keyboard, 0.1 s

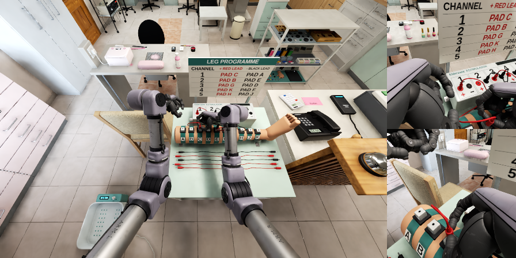R 35 608 362, -51 79 -34, -44 9 89, 1, tips 16 35 108, 22 56 109, 5 46 62, -12 43 56, -28 41 51. L -56 510 390, 58 80 -16, -5 -17 -98, 9, tips 16 -30 109, 22 -63 109, 5 -44 74, -11 -40 66, -27 -38 60. Base. Head 0 60. Camera 1579, 0 87 50, 100 0 0

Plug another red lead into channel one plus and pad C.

R> f1 L> x1
